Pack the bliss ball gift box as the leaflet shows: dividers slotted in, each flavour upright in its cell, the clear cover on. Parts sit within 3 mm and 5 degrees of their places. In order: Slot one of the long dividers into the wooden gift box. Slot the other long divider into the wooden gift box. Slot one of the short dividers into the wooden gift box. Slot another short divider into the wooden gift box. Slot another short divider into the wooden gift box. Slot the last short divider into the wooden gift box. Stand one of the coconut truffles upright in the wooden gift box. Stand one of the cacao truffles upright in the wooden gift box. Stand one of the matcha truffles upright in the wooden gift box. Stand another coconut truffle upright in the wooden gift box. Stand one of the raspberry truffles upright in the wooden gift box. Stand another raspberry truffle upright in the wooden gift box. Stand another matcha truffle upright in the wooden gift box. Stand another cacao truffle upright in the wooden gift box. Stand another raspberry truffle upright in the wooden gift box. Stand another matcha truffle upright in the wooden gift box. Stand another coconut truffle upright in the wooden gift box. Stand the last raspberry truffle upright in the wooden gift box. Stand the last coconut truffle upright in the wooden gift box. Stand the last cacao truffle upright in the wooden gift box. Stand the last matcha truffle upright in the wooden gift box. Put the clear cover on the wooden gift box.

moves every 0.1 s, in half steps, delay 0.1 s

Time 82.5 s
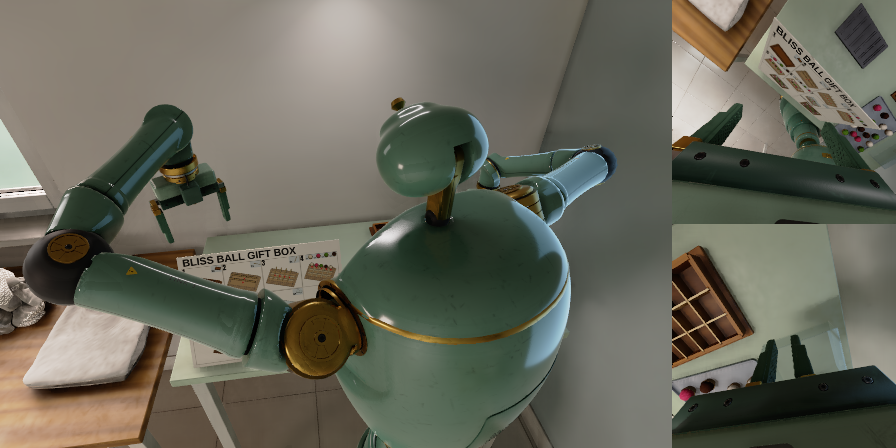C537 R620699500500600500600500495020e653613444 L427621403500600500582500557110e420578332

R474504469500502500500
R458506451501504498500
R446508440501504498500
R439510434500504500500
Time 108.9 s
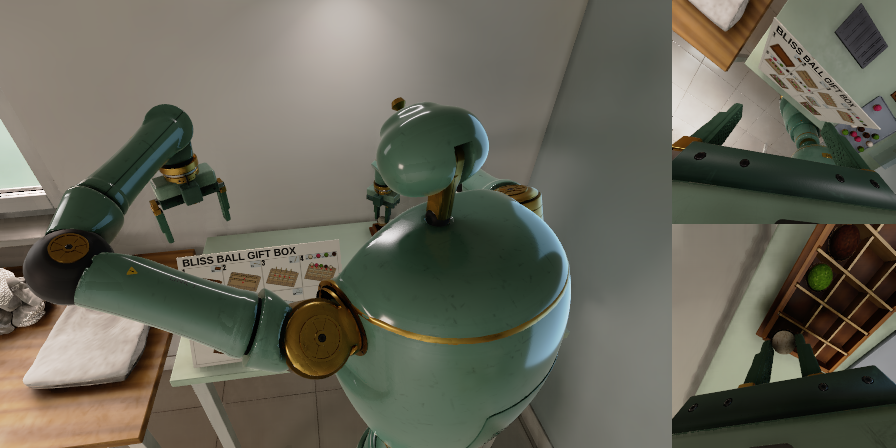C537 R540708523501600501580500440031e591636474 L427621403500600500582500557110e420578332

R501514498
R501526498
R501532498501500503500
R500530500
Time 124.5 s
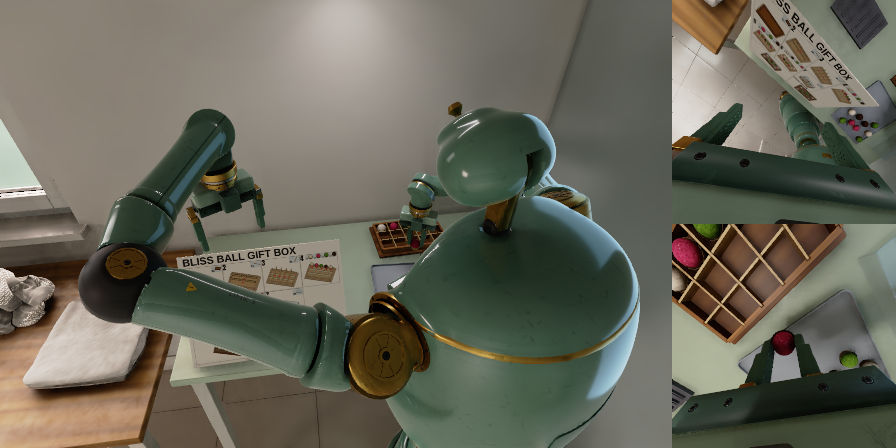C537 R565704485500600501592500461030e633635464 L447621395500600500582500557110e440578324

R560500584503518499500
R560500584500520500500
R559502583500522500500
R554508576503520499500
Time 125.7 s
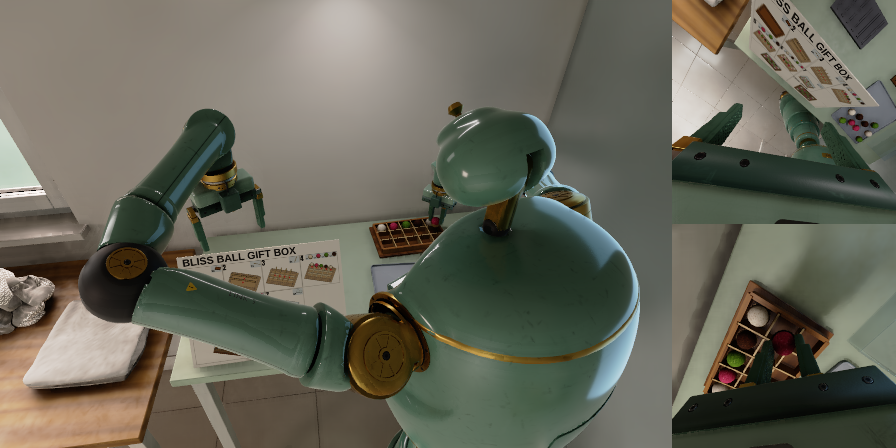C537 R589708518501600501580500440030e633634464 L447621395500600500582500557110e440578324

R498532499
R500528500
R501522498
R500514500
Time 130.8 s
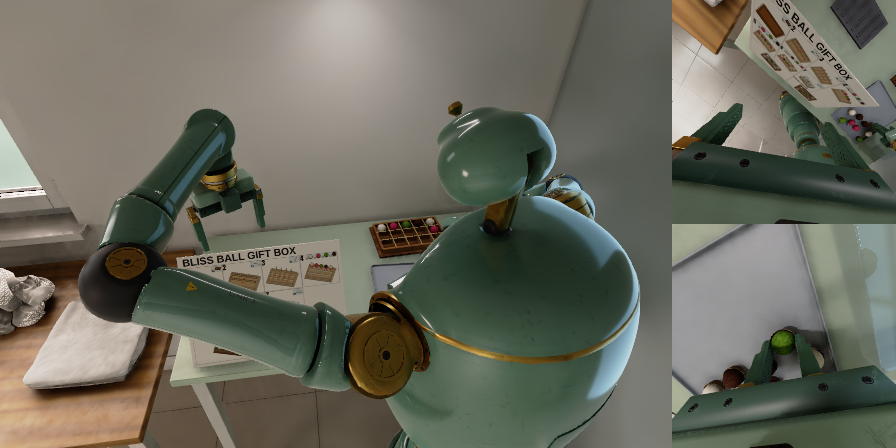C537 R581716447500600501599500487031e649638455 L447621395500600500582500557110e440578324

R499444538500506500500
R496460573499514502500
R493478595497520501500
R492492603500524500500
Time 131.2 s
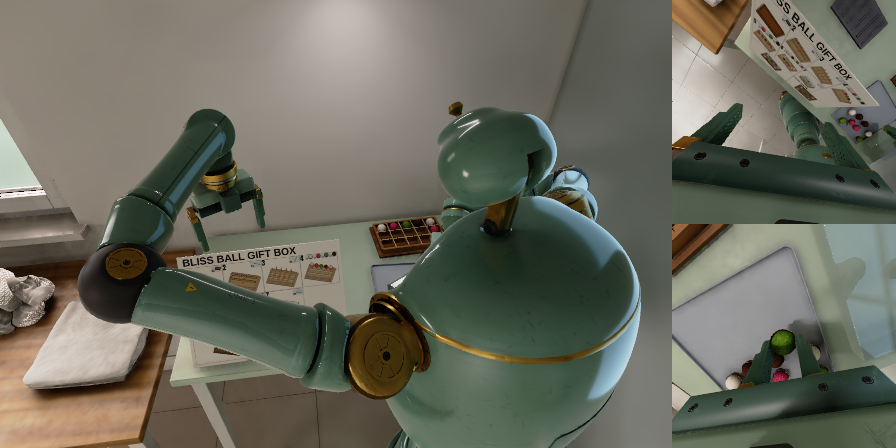C537 R581705455500600501598500482031e651632456 L447621395500600500582500557110e440578324

R491496605503524499500
R495498603503524499500e474496518
R494498604502522501500
R494498604502522501500
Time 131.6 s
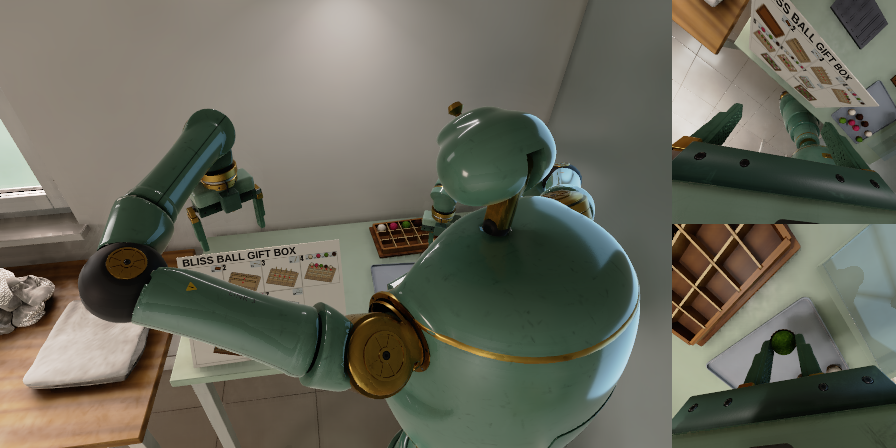C537 R579704478501600500594500465031e646631459 L447621395500600500582500557110e440578324

R492500603502524501500
R493500602503524499500
R494504596503524499500
R496508585503522499500
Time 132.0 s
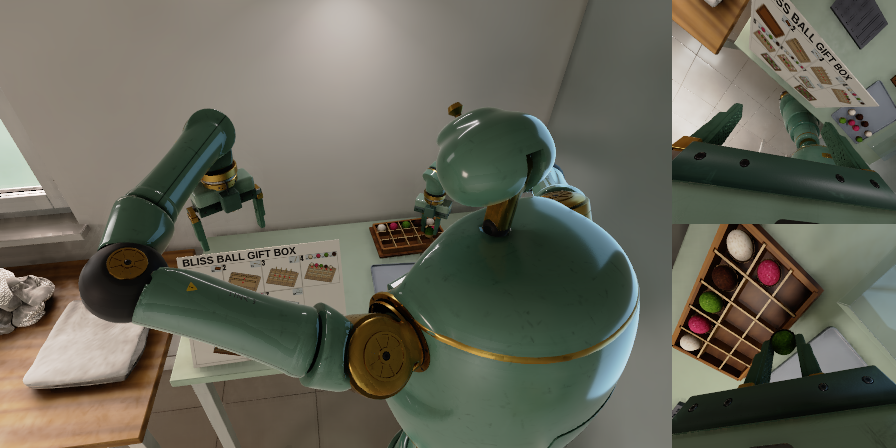C537 R578704501500600500586500449031e637633463 L447621395500600500582500557110e440578324

R497518563503512499500
R497524542503504499500
R500516521
R500506504
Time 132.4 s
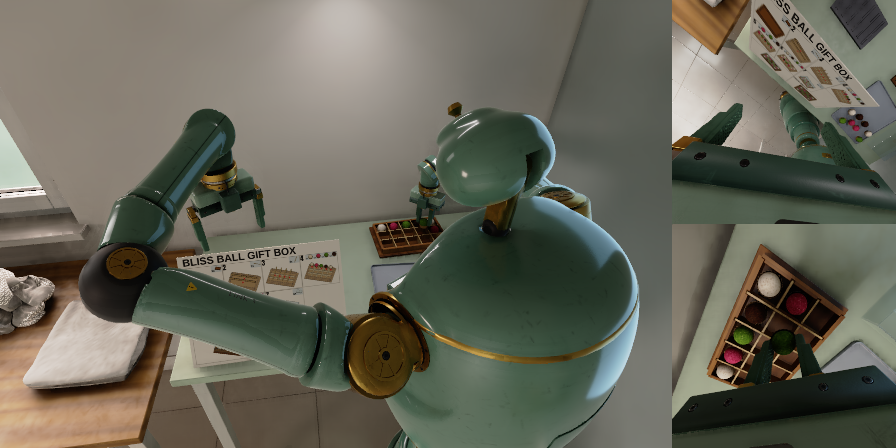C537 R577707515500600500580500440031e626635466 L447621395500600500582500557110e440578324

hold
hold
R501514498
R501528498
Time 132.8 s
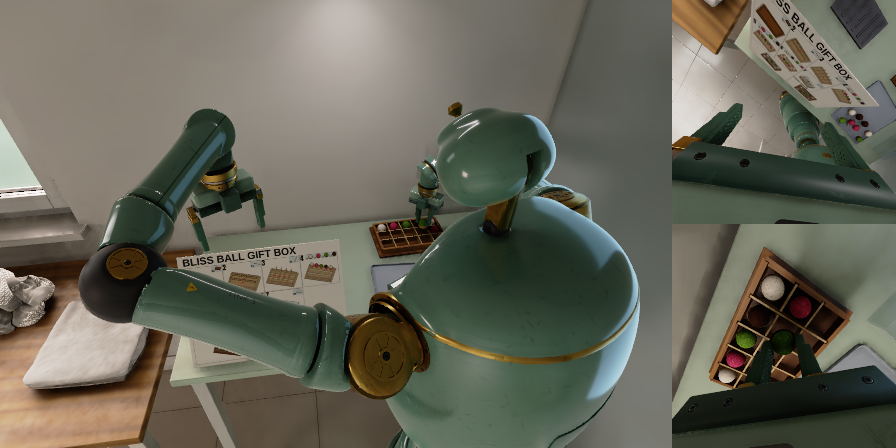C537 R577708516501600501580500440031e625636466 L447621395500600500582500557110e440578324

R501532498
R500528500502500501500
R501522498
R501516498
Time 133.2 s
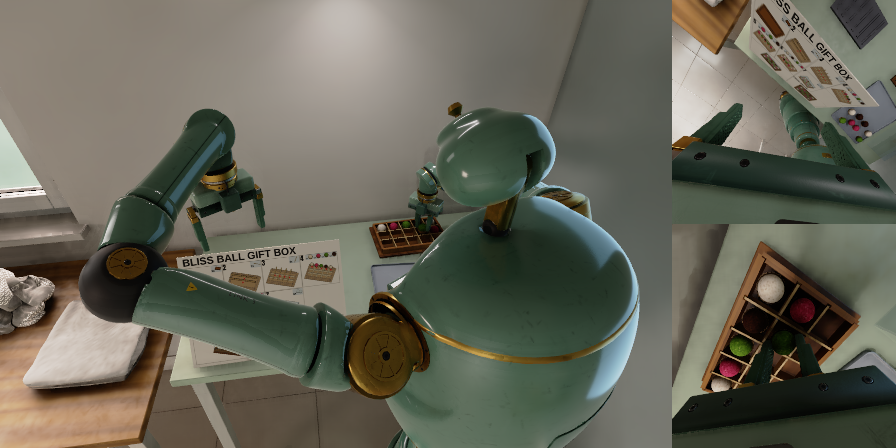C537 R577715516501600501580500440031e624639465 L447621395500600500582500557110e440578324

hold
hold
R500500500
hold
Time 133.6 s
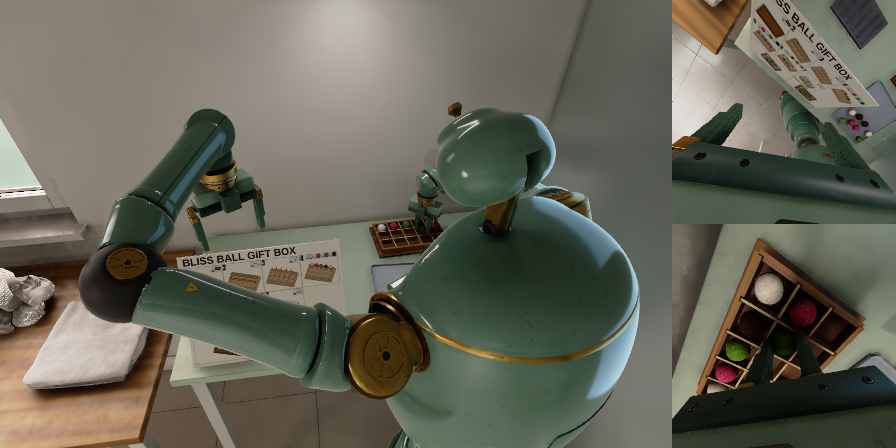C537 R577717516500600501580500440031e623640465 L447621395500600500582500557110e440578324

hold
R500500500500500500510
R500500500500500500507
hold
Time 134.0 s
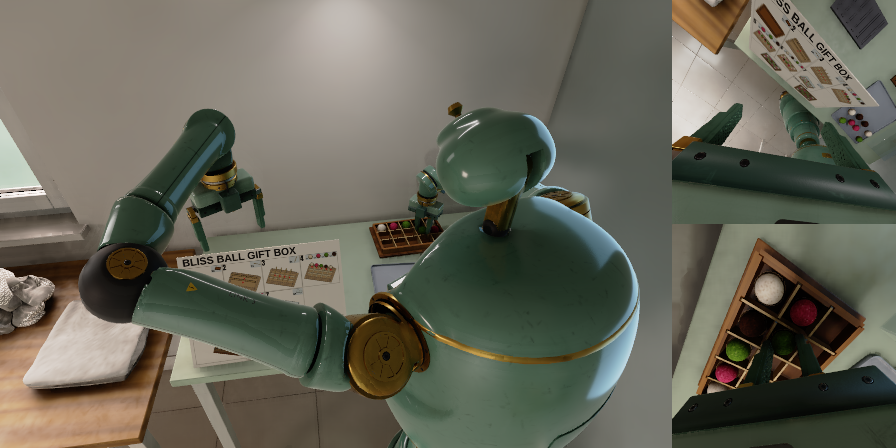C537 R577717516500600501580500440042e623640465 L447621395500600500582500557110e440578324

hold
R501496498500500500504
R501482498
R497466496
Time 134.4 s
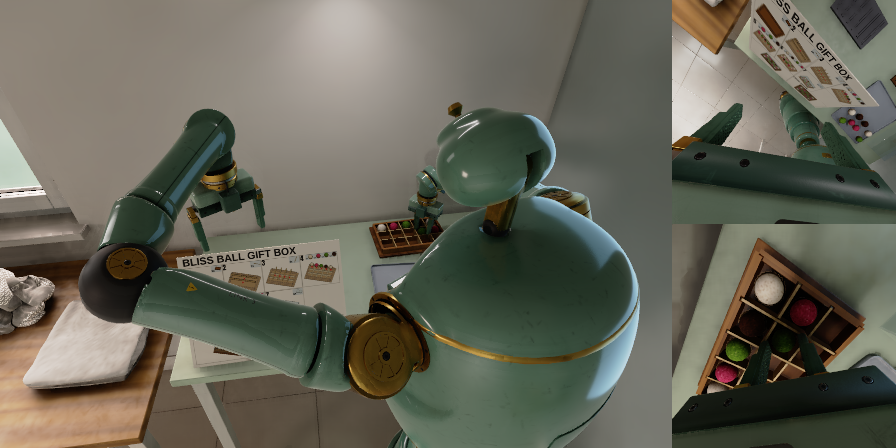C537 R577717516501600501580500440042e623640465 L447621395500600500582500557110e440578324

R482458483500498500500
R469462466498494499500
R458474456498482499500
R453486453498470499500
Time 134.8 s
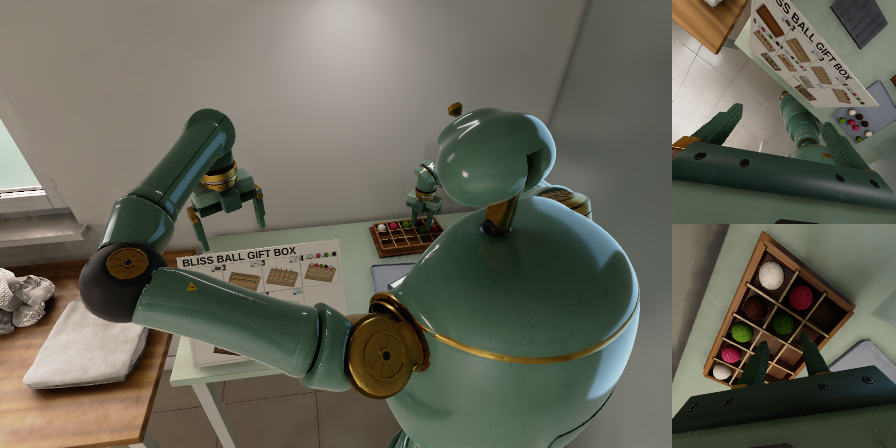C537 R573709512501600501581500442043e625636465 L447621395500600500582500557110e440578324

R443494443498462499500
R431498431500462500500
R425500426500462500500
R426500424500462500500
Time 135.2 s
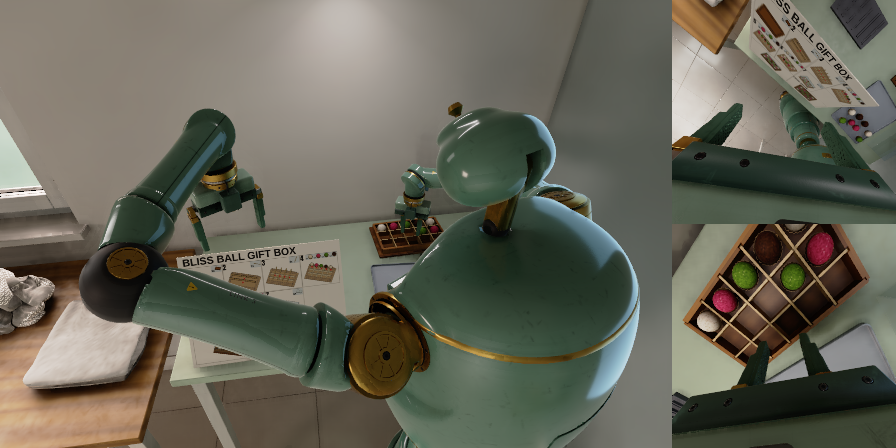C537 R560707499501600501594499465043e622636466 L447621395500600500582500557110e440578324

R432500425499462502500
R440498427497462501500
R451498429498462499500
R460500429500462500500
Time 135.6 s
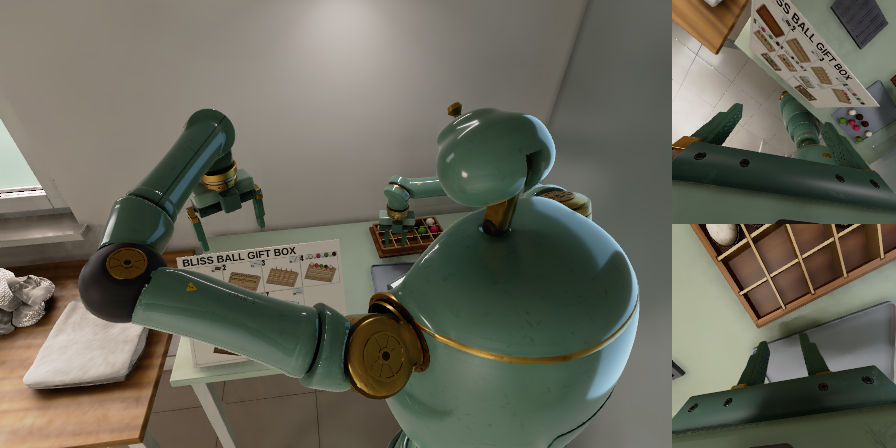C537 R545707483501600501600499494043e614637467 L447621395500600500582500557110e440578324

R471500424500462500500
R484500418500462500500
R504500411499462502500
R524500408497464501500
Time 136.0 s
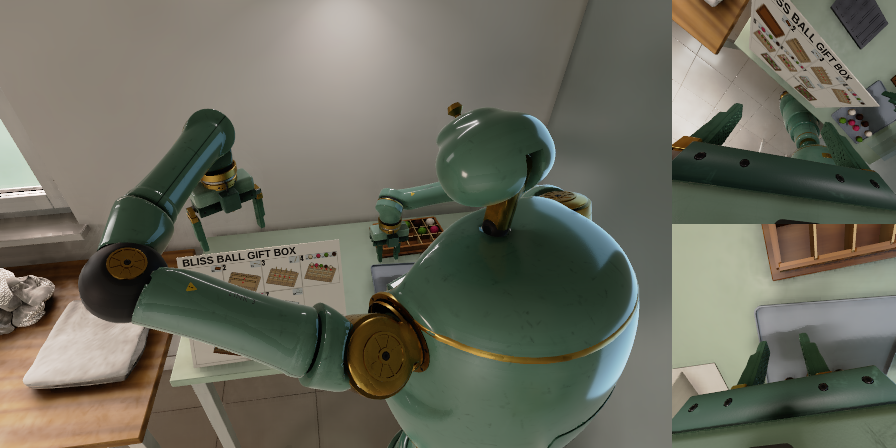C537 R538707466501600501597499523043e609638467 L447621395500600500582500557110e440578324

R541500415498464499500
R553502422500462500500
R551506434500464500500
R545512445498470499500
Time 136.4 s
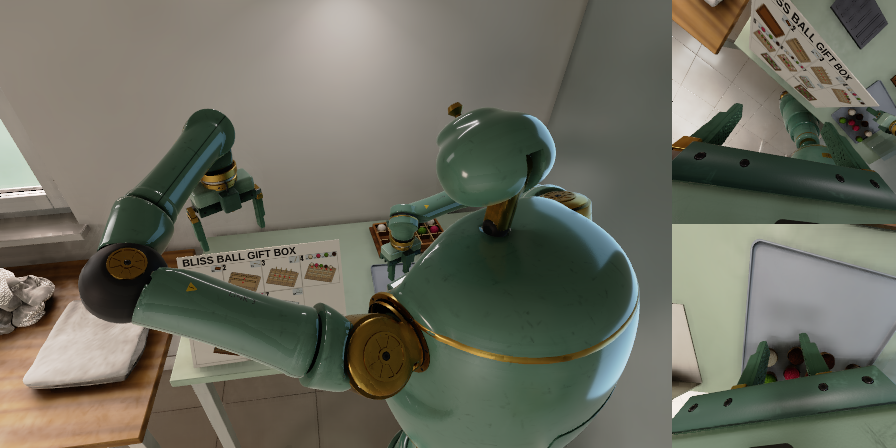C537 R546707447500600501587499550043e614638467 L447621395500600500582500557110e440578324

R533522457498482499500
R524528470
R514520483
hold
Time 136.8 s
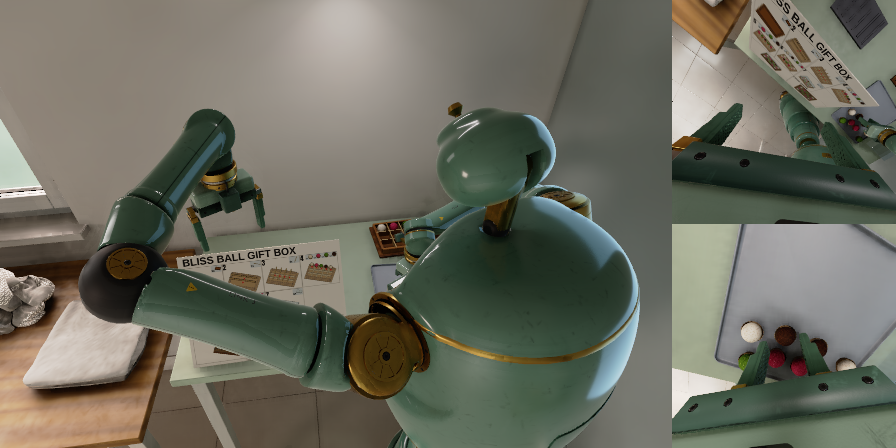C537 R554712438500600501578500562043e618640465 L447621395500600500582500557110e440578324

hold
hold
R501518498
R503534499
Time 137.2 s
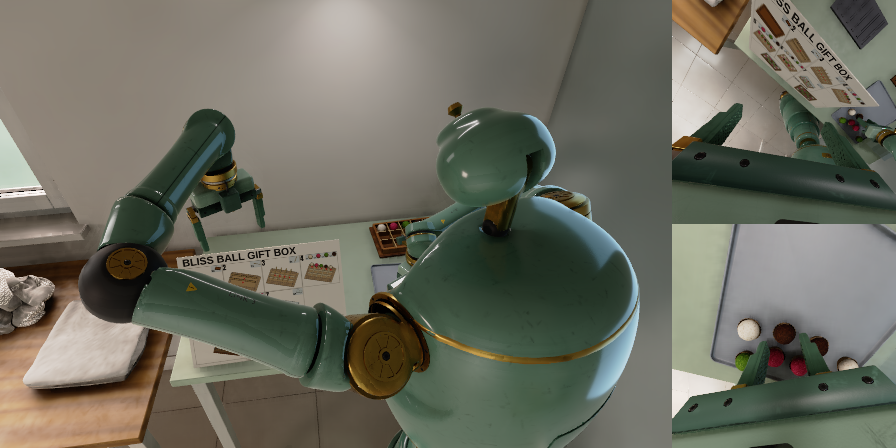C537 R554713437500600501579500562043e619641465 L447621395500600500582500557110e440578324

R503534499
R503526499
R501514498
hold
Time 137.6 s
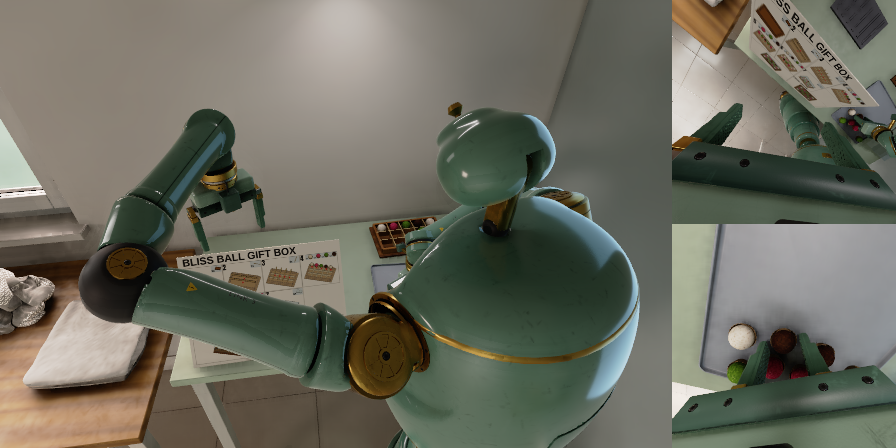C537 R555720437500600501579500562043e619644464 L447621395500600500582500557110e440578324

hold
R500500500500500500486
hold
hold
hold
